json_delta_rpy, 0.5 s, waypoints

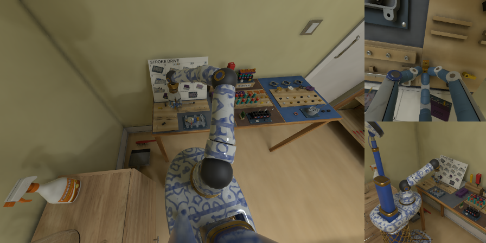R 595 41 28, 1 0 -100, 50 86 0, 6, tips 0 -15 146, 11 8 146, -4 3 145. Base. Head -14 57. Camera 8 134 728, 52 -13 -84, -25 -97 0

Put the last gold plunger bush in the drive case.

{"arm": {"position": {"x": -70.8, "y": -74.7, "z": 30.0}, "rotation": {"roll": 0.0, "pitch": 0.8, "yaw": 0.2}, "grip": 0.00, "thumb": {"thumb_x": 0.0, "thumb_y": 3.5, "thumb_z": -1.7}, "index": {"index_x": -4.0, "index_y": -4.2, "index_z": -1.9}, "middle": {"middle_x": 0.6, "middle_y": -0.2, "middle_z": 0.2}}, "head": {"pan": -0.1, "tilt": 0.0}}
